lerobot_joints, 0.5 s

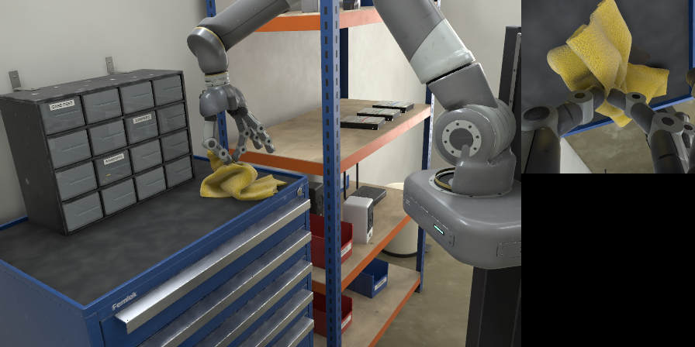R joints 50 28 18 92 -34 80 105, 496 -332 1058, -10 3 -100, -91 -40 8, 0, tips 0 -16 175, 30 95 176, 0 8 177, -30 95 177. Torso joints 772. Camera 557 785 1406, -11 -93 -34, -99 14 -6
{"j1.pos": 49.9, "j2.pos": 27.6, "j3.pos": 18.1, "j4.pos": 91.8, "j5.pos": -33.7, "j6.pos": 80.0, "j7.pos": 105.0, "grip.pos": 0, "thumb_x.pos": 0.0, "thumb_y.pos": -16.1, "thumb_z.pos": 175.1, "index_x.pos": 30.3, "index_y.pos": 94.6, "index_z.pos": 176.0, "middle_x.pos": 0.0, "middle_y.pos": 7.6, "middle_z.pos": 176.6, "ring_x.pos": -30.3, "ring_y.pos": 94.5, "ring_z.pos": 176.7, "t1.pos": 771.9}

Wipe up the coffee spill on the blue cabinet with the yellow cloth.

{"j1.pos": 48.7, "j2.pos": 31.4, "j3.pos": 16.5, "j4.pos": 94.9, "j5.pos": -31.4, "j6.pos": 71.6, "j7.pos": 110.7, "grip.pos": 0, "thumb_x.pos": 0.0, "thumb_y.pos": 8.9, "thumb_z.pos": 162.1, "index_x.pos": 30.3, "index_y.pos": 94.6, "index_z.pos": 175.9, "middle_x.pos": 0.0, "middle_y.pos": -28.7, "middle_z.pos": 153.9, "ring_x.pos": -30.3, "ring_y.pos": 94.5, "ring_z.pos": 176.7, "t1.pos": 772.0}
